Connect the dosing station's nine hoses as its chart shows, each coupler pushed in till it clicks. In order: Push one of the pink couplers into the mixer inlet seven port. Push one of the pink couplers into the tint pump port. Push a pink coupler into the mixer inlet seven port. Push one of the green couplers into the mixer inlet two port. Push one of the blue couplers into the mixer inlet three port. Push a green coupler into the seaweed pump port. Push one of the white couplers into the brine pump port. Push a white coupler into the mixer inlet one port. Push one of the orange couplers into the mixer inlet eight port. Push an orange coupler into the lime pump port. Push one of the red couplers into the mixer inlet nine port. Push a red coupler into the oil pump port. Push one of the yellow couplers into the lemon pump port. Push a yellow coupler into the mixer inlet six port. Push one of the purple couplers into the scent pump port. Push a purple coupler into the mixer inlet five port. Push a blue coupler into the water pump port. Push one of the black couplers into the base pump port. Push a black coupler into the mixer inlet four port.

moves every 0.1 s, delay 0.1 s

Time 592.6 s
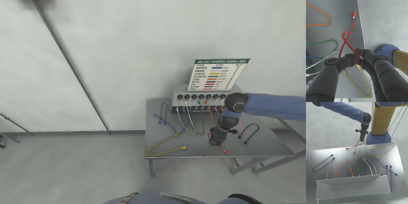C543 R602665332512599508473511404000t500496674i515503678m485504677e686554287

R505467512499514502500e501475492
R505466512499514502500e502475491
R504466512499514502500e500474493
R503467512499514502500e501476492
R503466511499514502500e500477491
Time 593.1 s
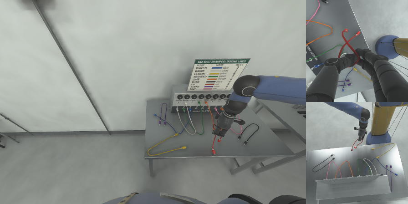C543 R605648339508600503449507414000t500496674i515503678m485504677e686539284

R503465510499514502500e500479491
R502466509499513502500e501480490
R501468508500513502500e500480490
R501469508500512502500e500482490
R501470508500512502500e500483490
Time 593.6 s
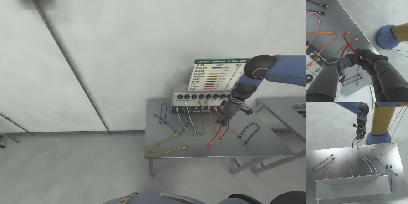C543 R607630345504600500428503430000t500496674i515503678m485504677e686526280

R501472507500511502500e500486491
R501478505500508501500e500491493
R500485503500505501500e500495495
R499492501
R499496500500501500500
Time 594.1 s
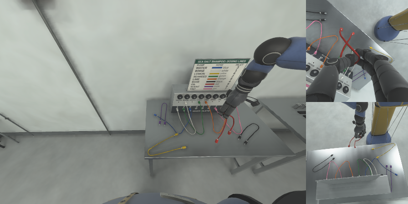C543 R608618349500600500417500444000t500496674i515503678m485504677e685518277

hold
hold
hold
hold
hold
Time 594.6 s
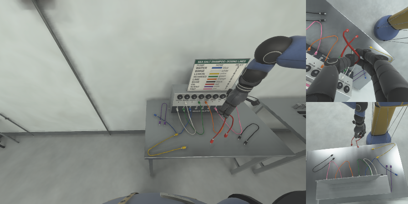C543 R608618349500600500417500444000t500496674i515503678m485504677e685518276

hold
hold
hold
hold
hold
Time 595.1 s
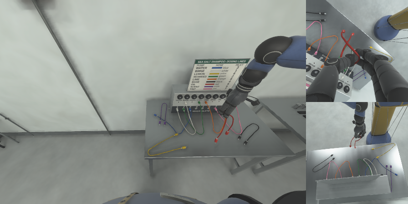C543 R608618349500600500417500444000t500496674i515503678m485504677e685518276

hold
hold
hold
hold
hold
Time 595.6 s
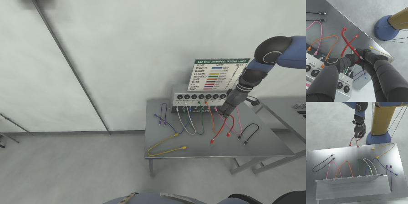C543 R608618349500600500417500444000t500496674i515503678m485504677e685518276

hold
hold
hold
hold
hold
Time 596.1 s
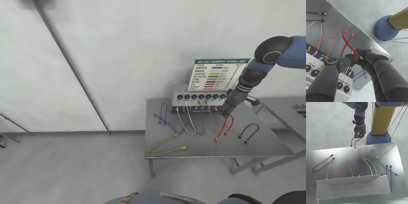C543 R608618349500600500417500444000t500496674i515503678m485504677e685518276

hold
hold
hold
hold
hold
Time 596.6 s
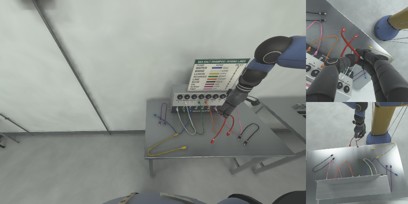C543 R608618349500600500417500444000t500496674i515503678m485504677e685518276

hold
hold
hold
hold
hold
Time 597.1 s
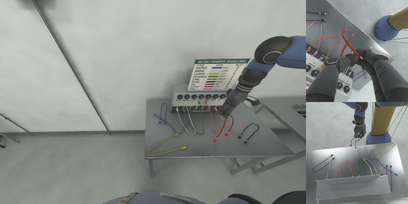C543 R608618349500600500417500444000t500496674i515503678m485504677e685518276

hold
hold
hold
hold
hold
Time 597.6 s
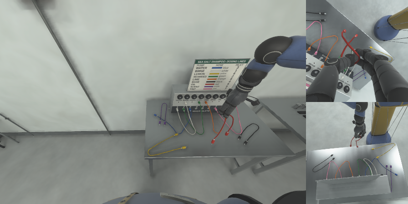C543 R608618349500600500417500444000t500496674i515503678m485504677e685518276

hold
hold
hold
hold
hold
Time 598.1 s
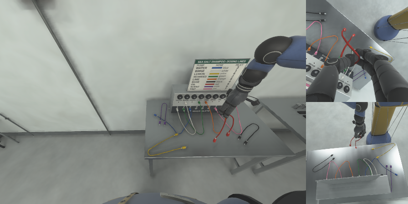C543 R608618349500600500417500444000t500496674i515503678m485504677e685518276

hold
hold
hold
hold
hold
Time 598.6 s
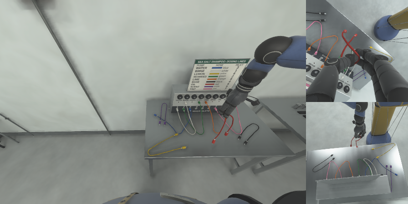C543 R608618349500600500417500444000t500496674i515503678m485504677e685518276

hold
hold
hold
hold
hold
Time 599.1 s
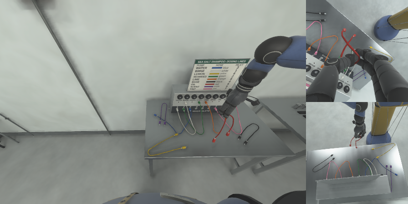C543 R608618349500600500417500444000t500496674i515503678m485504677e685518276

hold
hold
hold
hold
hold
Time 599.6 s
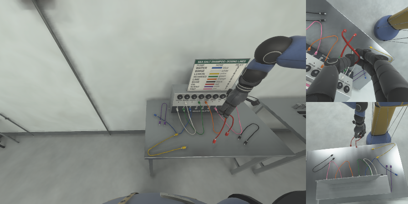C543 R608618349500600500417500444000t500496674i515503678m485504677e685518276

hold
hold
hold
hold
hold
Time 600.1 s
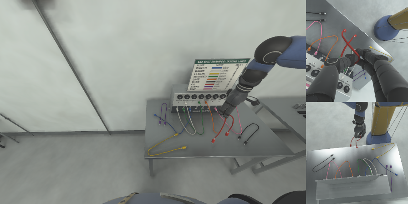C543 R608618349500600500417500444000t500496674i515503678m485504677e685518276

hold
hold
hold
hold
hold
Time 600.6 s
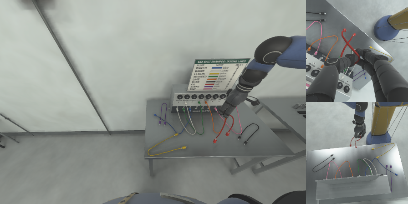C543 R608618349500600500417500444000t500496674i515503678m485504677e685518276

hold
hold
hold
hold
hold
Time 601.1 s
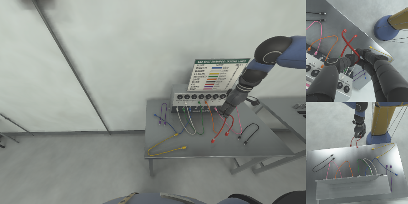C543 R608618349500600500417500444000t500496674i515503678m485504677e685518276

hold
hold
hold
hold
hold
